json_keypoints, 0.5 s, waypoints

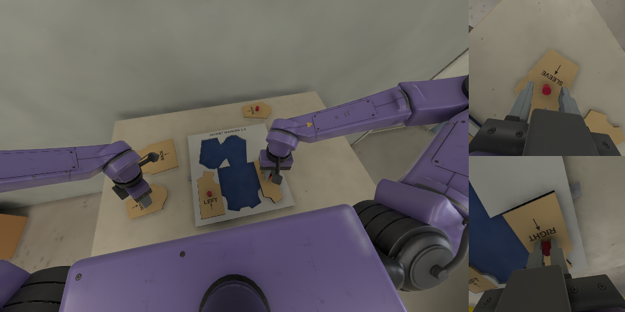R 297 -178 39, -14 3 -99, -18 -98 0, 16. L 298 266 43, -17 20 -97, 77 64 0, 46. Base. Head -11 62. Camera 113 -12 585, 46 -9 -88, -19 -98 0
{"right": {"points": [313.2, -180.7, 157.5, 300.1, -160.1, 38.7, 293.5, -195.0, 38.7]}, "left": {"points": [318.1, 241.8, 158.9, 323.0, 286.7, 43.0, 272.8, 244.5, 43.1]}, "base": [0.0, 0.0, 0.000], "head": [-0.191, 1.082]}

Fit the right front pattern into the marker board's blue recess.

{"right": {"points": [314.0, -180.6, 148.3, 299.3, -167.7, 29.4, 295.6, -187.3, 29.4]}, "left": {"points": [318.0, 242.1, 139.2, 323.0, 286.8, 23.2, 272.8, 244.6, 23.3]}}
